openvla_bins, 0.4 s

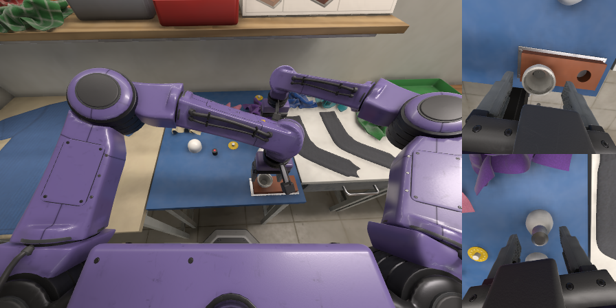R 165 -122 665, 0 54 84, 100 0 0, 60. L 118 77 518, 0 53 85, 100 0 0, 75. Base. Head 0 57. Camera 566, 0 -54 -84

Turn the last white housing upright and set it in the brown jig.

129 132 136 128 128 128 163 128 121 116 126 128 128 204 128 128 128 128 128
